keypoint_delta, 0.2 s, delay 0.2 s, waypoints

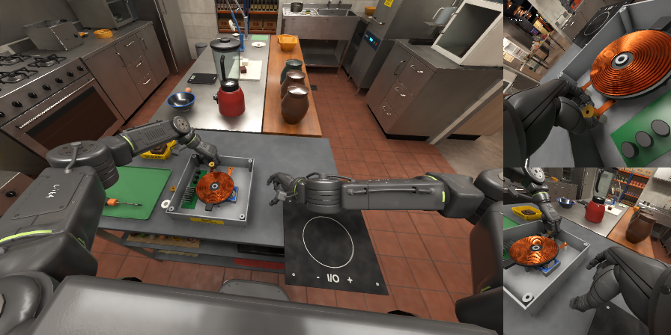R 59 469 269, -43 90 -2, -6 -1 100, 40, tips 12 3 105, 13 75 105, 5 36 62, -8 34 55, -17 33 50. L -174 561 459, 0 100 0, -99 0 14, 16, tips 14 -26 104, 20 -54 105, 5 -55 105, -9 -36 47, -18 -35 43. Base. Head 6 52. Camera 622, 0 78 62, 100 0 0

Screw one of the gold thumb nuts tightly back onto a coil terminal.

R500500500500501505501501496t500501500i500500500m500500499r501500500l500500500 L499501501517501498487501499t498489496i499507498m500507497r500500500l501501501 B500500500
